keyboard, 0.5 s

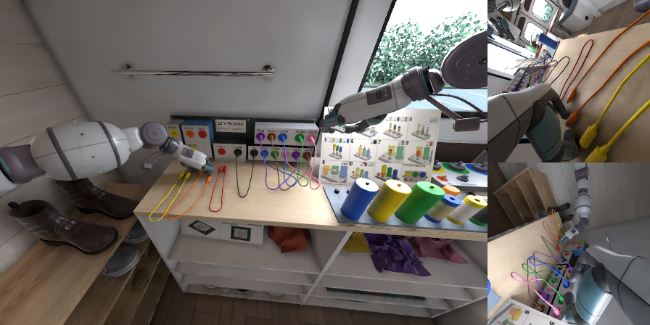R 279 202 445, 6 77 64, -100 1 8, 14, tips 24 34 133, 26 82 136, 9 54 93. L -181 450 566, 10 87 48, -98 0 20, 14, tips 24 -34 133, 26 -82 135, 9 -54 93. Base. Head 0 35. Camera 454, 0 58 81, 100 0 0

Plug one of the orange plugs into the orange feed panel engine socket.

L> a7 s30
